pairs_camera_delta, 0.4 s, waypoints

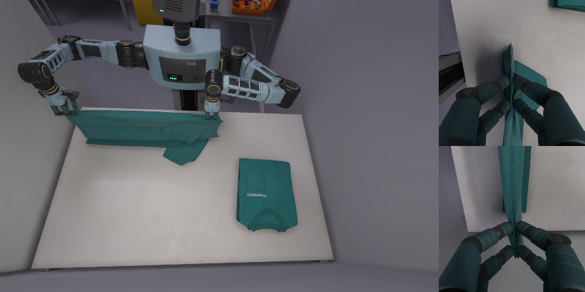R -646 -155 922, -9 43 90, 1 90 -43, 1, tips 18 -5 131, 19 12 132, -19 14 131, -19 -4 131. L -38 -139 975, -9 43 90, 2 90 -43, 0, tips 18 7 132, 19 -10 132, -19 -8 132, -19 9 132. Base. Camera 1056, 9 -43 -90

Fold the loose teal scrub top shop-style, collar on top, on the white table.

R: position x=+1 y=-1 z=-3 rotation rx=+0.1 ry=+0.0 rz=+0.0 grip=-1 thumb thumb_x=+0 thumb_y=+29 thumb_z=-20 index index_x=+0 index_y=-43 index_z=-33 middle middle_x=+0 middle_y=-40 middle_z=-28 ring ring_x=+0 ring_y=+37 ring_z=-33 | L: position x=+0 y=-3 z=-3 grip=-1 thumb thumb_x=+0 thumb_y=-31 thumb_z=-21 index index_x=+0 index_y=+42 index_z=-34 middle middle_x=+0 middle_y=+41 middle_z=-34 ring ring_x=+0 ring_y=-42 ring_z=-34 | base forward=+0 left=+0 turn_left=+0.0
